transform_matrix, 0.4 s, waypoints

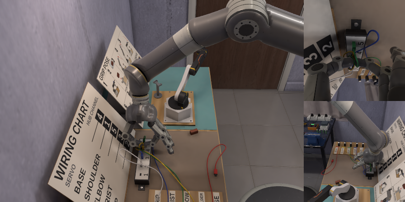R 672 241 55, -17 35 -92, -94 -35 4, 1, tips 0 -15 157, 30 102 174, 0 10 160, -30 102 172. Camera 321 830 888, 34 -66 -66, -91 -42 -5
matrix: 0.311 -0.935 -0.170 0.672 -0.866 -0.353 0.353 0.241 -0.390 0.037 -0.920 0.055; gripper: 0.001; thumb: 0.000 -0.015 0.157; index: 0.030 0.102 0.174; middle: 0.000 0.010 0.160; ring: -0.030 0.102 0.172

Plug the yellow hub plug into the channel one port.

matrix: 0.312 -0.935 -0.171 0.632 -0.867 -0.353 0.352 0.228 -0.390 0.038 -0.920 0.069; gripper: 0.000; thumb: 0.000 0.000 0.149; index: 0.030 0.097 0.176; middle: 0.000 -0.014 0.144; ring: -0.030 0.095 0.176
